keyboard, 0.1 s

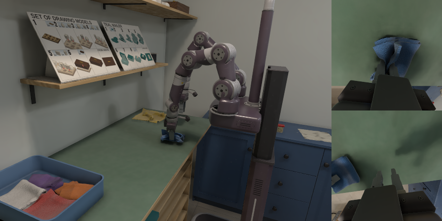R 135 473 1550, -1 100 0, 38 0 93, 26. L 66 563 1301, 6 96 27, 20 -27 94, 14. Base. Camera 1463, 1 29 96, 100 -5 0

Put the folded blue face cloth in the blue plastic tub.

L> r11 w2 x5
